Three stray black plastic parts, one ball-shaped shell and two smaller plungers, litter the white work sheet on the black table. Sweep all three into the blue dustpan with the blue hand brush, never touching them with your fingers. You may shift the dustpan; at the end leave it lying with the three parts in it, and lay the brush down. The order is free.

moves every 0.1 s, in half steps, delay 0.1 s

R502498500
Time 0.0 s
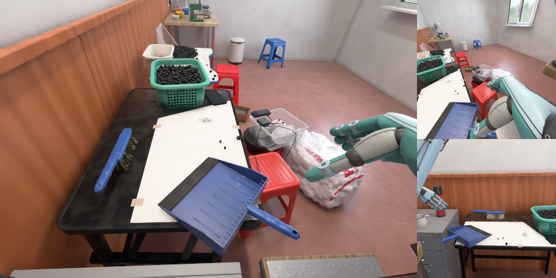C539 R548552307455578544566495575096t515488623i521606624m504606625r487607622l472604602e584458330

R500500498
R494504499498498500500
R484512500494494501500
R470522502488488501500
R456534503482482502500e499508522
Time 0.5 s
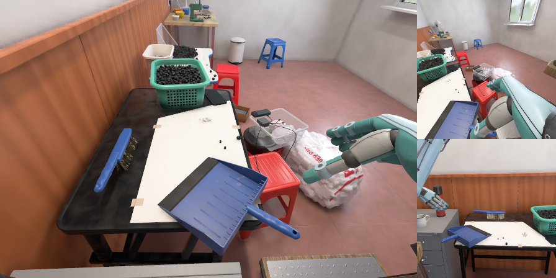C539 R545554307454579541564498577096t515488623i521606624m504606625r487607622l472604602e584459332

R440542503478476503500e499510528
R428550501474468503500e500514532
R413554500470460506500e499518542
R403556497468452506500e502520550
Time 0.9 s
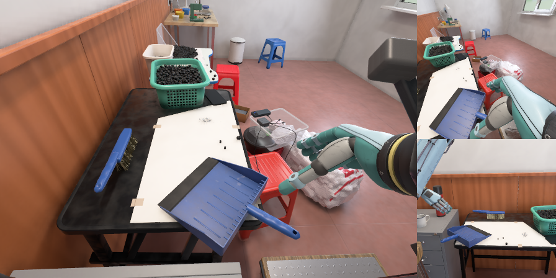C539 R534562307448582523551509585096t515488623i521606624m504606625r487607622l472604602e583462336

R393556495467444508500e503524558
R388552491469434510500e506528564
R386546489469426512500e508530570
R391538485473416513500e513532575
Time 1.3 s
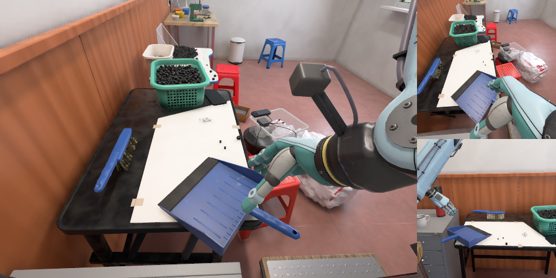C539 R516571305442581489520527594096t515488623i521606624m504606625r487607622l472604602e583466346

R399532482478408517500e515536579
R413524480484402520500e520538582
R431518480488396522500
R455510477493392525500
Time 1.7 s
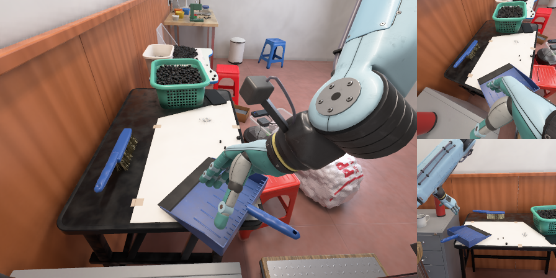C539 R501575300451573453469536588096t515488623i521606624m504606625r487607622l472604602e586472358

R479506472498386531500
R505502471502384534500
R531502474506382537500
R554500481509382539500
